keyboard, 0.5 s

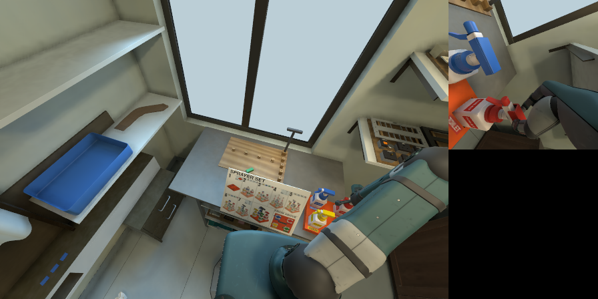R 670 818 315, 48 86 -18, 38 -2 92, 7, tips 15 31 124, 15 62 125, 7 45 63. Base. Camera 1028, 0 79 61, 100 0 0

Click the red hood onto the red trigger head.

> a1 f5 w1 x7 thumb 0 2 -1 index 1 -2 -1
